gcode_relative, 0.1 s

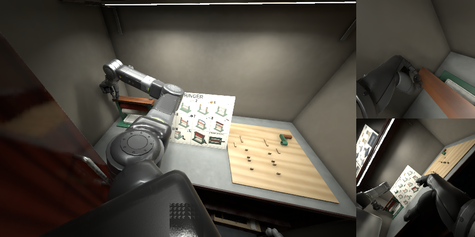R 197 -21 182, -28 96 6, 96 27 3, 96, tips 15 -12 123, 21 106 124, 4 106 125, -13 107 122, -28 104 102. L -29 824 210, -6 5 -100, 48 -88 -7, 11, tips 17 -28 124, 15 -64 126, 7 -44 63, -10 -42 57, -22 -41 52. Base. Head 63 41. Camera 27 78 589, 34 67 -66, 89 -45 0

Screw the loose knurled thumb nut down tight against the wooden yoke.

T2 G91 G1 X0.3 Y0.0 Z-0.1 A-0.9 B0.4 C-10.4 S0.0
T2 M100 (ring) 0.1 -1.5 -1.0
T2 M100 (little) -0.7 -1.7 -1.6
